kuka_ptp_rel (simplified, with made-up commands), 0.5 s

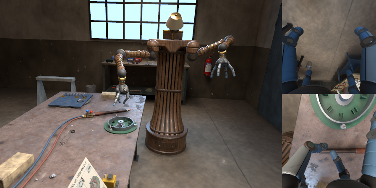R joints 53 96 -111 75 101 -71 127, 767 -490 909, 0 0 -100, -32 -95 0, 16, tips 0 -18 179, 146 0 157, 0 17 179, -146 0 157. L joints 96 116 -84 127 102 -64 -3, 549 480 1163, 32 4 -95, -75 61 -23, 195, tips 0 110 179, 110 0 179, 0 -110 179, -110 0 179. Torso joints 312. Base. Camera 2523 -155 1571, -95 -8 -31, -10 100 3

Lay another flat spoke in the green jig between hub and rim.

R: PTP_REL {A1 -0.23, A2 -0.17, A3 -0.03, A4 -0.46, A5 0.04, A6 -0.08, A7 -0.21}
R: GRIP(15.7)
L: PTP_REL {A1 -0.33, A2 0.00, A3 -0.20, A4 -0.21, A5 -0.05, A6 -0.03, A7 0.05}
SET_base({forward -130.5, left -35.6, turn_left 2.03})
